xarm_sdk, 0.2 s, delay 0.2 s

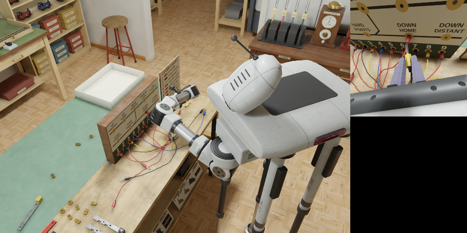R 297 -628 1005, 68 -42 -61, -52 -85 1, 13. Base. Camera 716 709 2157, -26 -71 -66, -93 37 -3
arm.set_servo_cartesian([297.3, -627.8, 1004.6, 179.4, -52.6, -30.9])
arm.set_gripper_position(103)
base.move(0.0, 0.0, 0.0)

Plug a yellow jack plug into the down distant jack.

arm.set_servo_cartesian([252.0, -694.8, 975.6, 178.9, -53.6, -45.8])
arm.set_gripper_position(0)
base.move(-0.1, 0.0, 0.0)
